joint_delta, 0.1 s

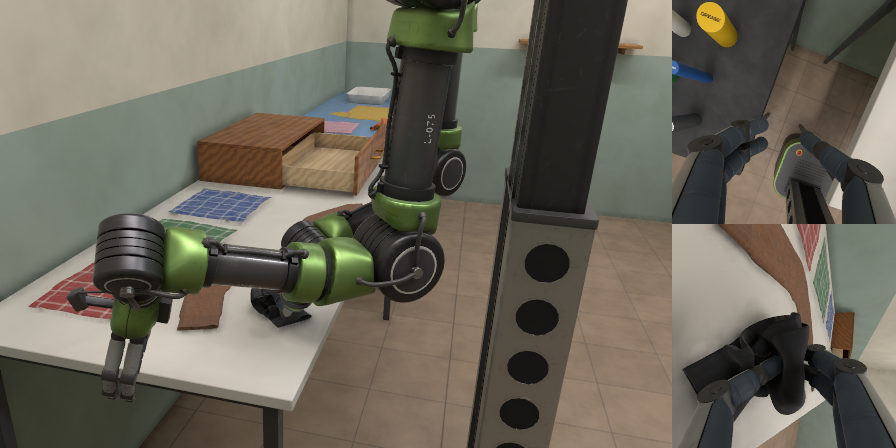R joints -53 -7 88 -21 -85 105, 379 -87 53, 57 -67 -49, 31 -37 87, 6, tips 0 -8 140, 12 15 146, -12 15 147. L joints 36 -3 108 43 -106 77, 433 374 150, 20 6 -98, 26 -97 0, 34, tips 0 26 145, 12 -25 147, -12 -25 147. Torso joints 751. Base. Camera 21 938 642, 20 -91 -37, -97 -23 3

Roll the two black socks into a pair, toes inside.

R515493527547496476494t500519490i500477489m500476488 L500500500500500500501t500500500i500500500m500500500 B500500500
